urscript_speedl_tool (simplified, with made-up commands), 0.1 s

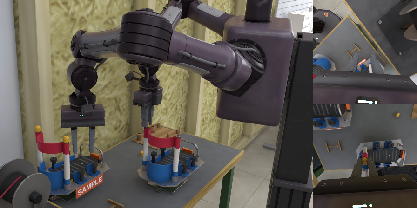R -4 514 1224, 0 100 1, 55 0 84, 16. L -173 482 944, 0 100 1, -98 0 -22, 32. Base. Camera 760, 2 34 94, 100 -5 0

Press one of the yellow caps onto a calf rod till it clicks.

right: speedl(in_tool([0.000, 0.000, 0.000, 0.00, 0.00, 0.00]), a=5)
right: rq_move(255)
left: speedl(in_tool([0.000, 0.000, 0.000, 0.00, 0.00, 0.00]), a=5)
left: rq_move(181)
set_base([0.000, 0.000, 0.00])
